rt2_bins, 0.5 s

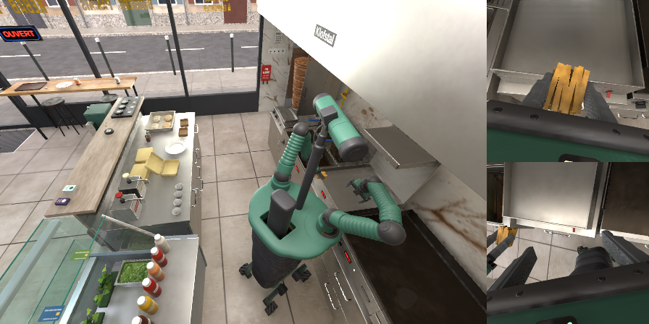R 362 -158 388, 35 26 -90, -9 -95 -30, 110. L 467 132 241, 53 -36 -77, -55 -83 1, 52. Base. Camera -683 -384 1435, 42 58 -69, 81 -59 0

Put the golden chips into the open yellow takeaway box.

0 128 126 128 128 128 128 0 128 126 128 128 128 128 144 131 140 137
